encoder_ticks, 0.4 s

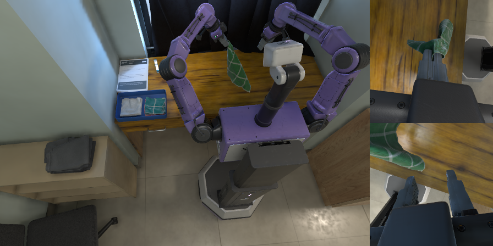R joints 168 9 23 92 11 -81 16, 505 -133 377, 18 10 -98, 50 -87 0, 44. L joints 142 24 46 76 16 -88 -42, 537 62 381, -5 -57 -82, -100 9 0, 2. Torso joints 667. Base. Camera -342 318 1179, 47 0 -88, -8 -100 -4
3960,2150,2307,3096,2179,1130,2231,44,3665,2320,2570,2911,2230,1047,1576,2,667,0,0,2048

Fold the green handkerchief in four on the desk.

3963,2160,2307,3105,2173,1140,2219,44,3664,2313,2570,2902,2231,1032,1577,0,667,0,0,2048
